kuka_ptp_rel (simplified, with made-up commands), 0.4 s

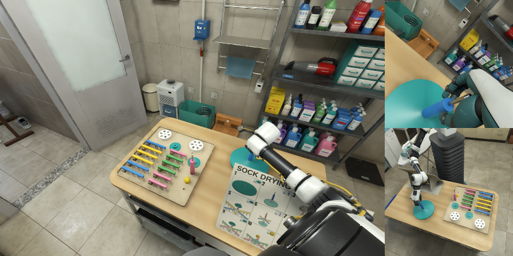R joints -2 50 84 19 -61 57, 405 -609 140, 0 0 -100, 63 -78 0, 21, tips 13 29 124, 24 65 125, 6 65 125, -10 42 56, -22 42 51. Torso joints 440. Base. Head -30 42. Camera 64 -49 790, 64 -37 -67, -50 -87 0

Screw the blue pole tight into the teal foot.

PTP_REL {A1 -3.65, A2 8.34, A3 -2.71, A4 29.92, A5 15.12, A6 -39.81}
GRIP(26.1)
SET_thumb({thumb_x -0.3, thumb_y -2.3, thumb_z 0.2})
SET_index({index_x 0.4, index_y 0.1, index_z 0.1})
SET_middle({middle_x -0.1, middle_y 1.7, middle_z 0.0})
SET_base({forward 0.1, left 0.1, turn_left 0.05})
